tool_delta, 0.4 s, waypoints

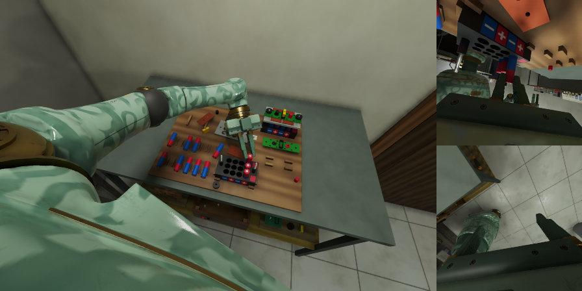R 526 463 -54, 0 100 0, 84 0 -54, 110. L 101 510 325, 22 56 -80, 96 0 27, 17. Base. Head 32 55. Camera 608, 0 82 58, 100 0 0

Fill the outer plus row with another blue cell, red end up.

R500500500 L509500506500500500483 B500500500
